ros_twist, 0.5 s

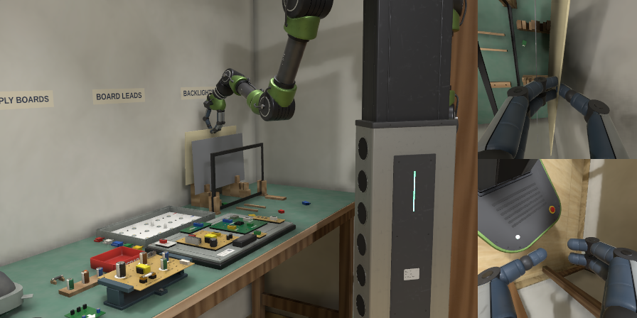R 127 -146 602, 13 66 -74, 39 65 65, 28, tips 0 -23 129, 12 22 131, -12 22 131. L 651 459 1086, 14 14 -98, 67 72 20, 0, tips 0 7 144, 12 -6 145, -12 -6 146. Base. Camera -1396 683 1267, 98 -16 -15, -16 -99 -2

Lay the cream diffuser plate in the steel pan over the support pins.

right_twist: {linear: {x: 0.000, y: 0.000, z: 0.000}, angular: {x: 0.00, y: 0.00, z: 0.00}}
right_gripper: {position: 0.028}
right_thumb: {thumb_x: 0.000, thumb_y: 0.000, thumb_z: 0.000}
right_index: {index_x: 0.000, index_y: 0.000, index_z: 0.000}
right_middle: {middle_x: 0.000, middle_y: 0.000, middle_z: 0.000}
left_twist: {linear: {x: -0.006, y: -0.009, z: 0.154}, angular: {x: -0.14, y: 0.13, z: 0.00}}
left_gripper: {position: 0.000}
left_thumb: {thumb_x: 0.000, thumb_y: 0.000, thumb_z: 0.000}
left_index: {index_x: 0.000, index_y: 0.000, index_z: 0.000}
left_middle: {middle_x: 0.000, middle_y: 0.000, middle_z: 0.000}
cmd_vel: {linear: {x: 0.000, y: 0.000}, angular: {z: 0.000}}
